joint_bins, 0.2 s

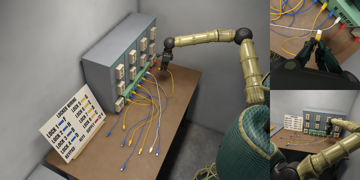R joints 137 54 37 95 -65 -71 2, 771 -441 188, 9 4 -100, 41 -91 0, 14. Torso joints 547. Base. Camera 295 818 1265, 36 -61 -71, -86 -51 0

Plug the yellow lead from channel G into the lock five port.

126 129 125 109 130 124 133 0 128 128 128 128
